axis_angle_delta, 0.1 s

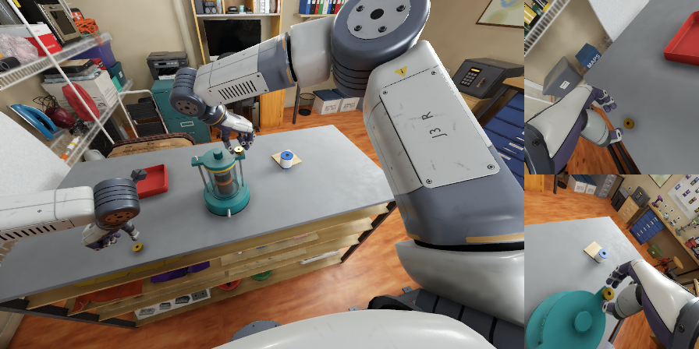R 584 -67 235, 1 0 -100, 36 -93 0, 32, tips 15 23 124, 24 70 125, 7 70 125, -10 40 66, -21 39 60. L 448 301 87, 0 0 -100, -26 -97 0, 40, tips 15 -19 124, 23 -74 125, 6 -75 125, -10 -40 66, -21 -39 60. Base. Camera 129 -21 568, 68 -18 -71, -26 -97 0

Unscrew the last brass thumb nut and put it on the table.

right position: -0.1 0.0 -0.1; rotation: 0.00 0.02 -1.00 31.5; gripper: 3.2; thumb: 0.0 0.0 0.0; index: -0.1 0.0 0.0; middle: 0.0 0.0 0.0; ring: 0.0 -0.1 -0.1; little: 0.0 0.0 0.0
left position: 0.0 0.0 0.0; gripper: 4.1; thumb: 0.0 0.1 0.0; index: 0.0 0.0 -0.1; middle: 0.0 -0.1 0.0; ring: 0.0 0.0 0.0; little: 0.0 0.0 0.0
base: 0.0 0.0 0.0
